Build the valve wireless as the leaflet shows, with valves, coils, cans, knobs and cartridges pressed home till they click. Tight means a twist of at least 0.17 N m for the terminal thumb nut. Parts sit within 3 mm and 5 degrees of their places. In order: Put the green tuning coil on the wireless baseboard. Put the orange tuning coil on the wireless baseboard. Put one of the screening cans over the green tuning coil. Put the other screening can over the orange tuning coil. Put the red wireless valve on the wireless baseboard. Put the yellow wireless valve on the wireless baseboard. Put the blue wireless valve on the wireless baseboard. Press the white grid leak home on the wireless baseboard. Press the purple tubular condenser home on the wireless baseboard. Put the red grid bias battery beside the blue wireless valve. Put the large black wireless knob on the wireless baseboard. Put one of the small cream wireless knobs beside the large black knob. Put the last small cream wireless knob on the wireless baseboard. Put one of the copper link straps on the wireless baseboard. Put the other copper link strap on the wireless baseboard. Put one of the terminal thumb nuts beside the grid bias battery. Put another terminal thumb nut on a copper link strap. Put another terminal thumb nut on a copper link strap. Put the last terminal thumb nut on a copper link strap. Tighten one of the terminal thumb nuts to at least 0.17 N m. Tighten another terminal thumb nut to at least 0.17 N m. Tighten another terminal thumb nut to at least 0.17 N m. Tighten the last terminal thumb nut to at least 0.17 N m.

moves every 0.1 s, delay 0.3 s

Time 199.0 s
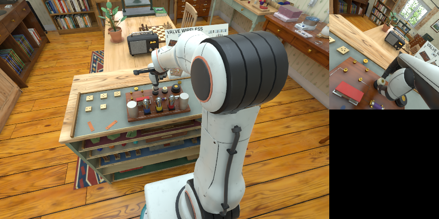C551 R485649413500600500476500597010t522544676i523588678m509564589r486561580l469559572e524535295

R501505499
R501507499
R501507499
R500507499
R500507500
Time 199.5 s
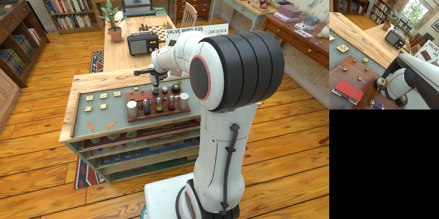C551 R485651413501600499476501597010t522544676i523588678m509564589r486561580l469559572e524535296

R501508499
R501509499
R501513498
R501516498
R501517498t502525492i504475492
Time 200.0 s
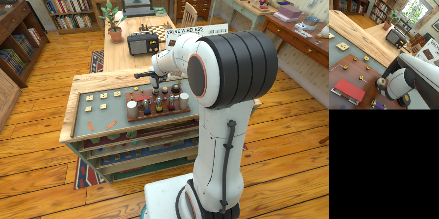C551 R485655414501600500476500597010t522544676i523587677m509564589r486561580l469559572e523536298

R501517498
R501515498
R501509497
R501503497
R501500497
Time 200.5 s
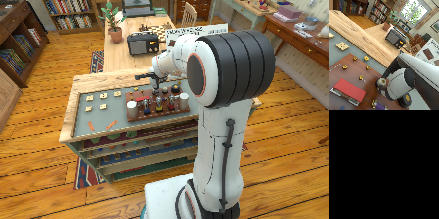C551 R485656415501600501476499597010t522543676i523585677m509564589r486561580l469559572e523536300

R501498498
R500498498
R500498498
hold
hold
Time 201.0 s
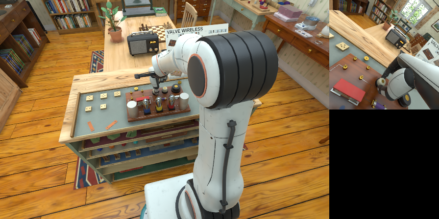C551 R485655414501600500477500597010t522544676i523586678m509564589r486561580l469559572e523536298

R501499499500500500500
hold
hold
hold
R501499499500500500500
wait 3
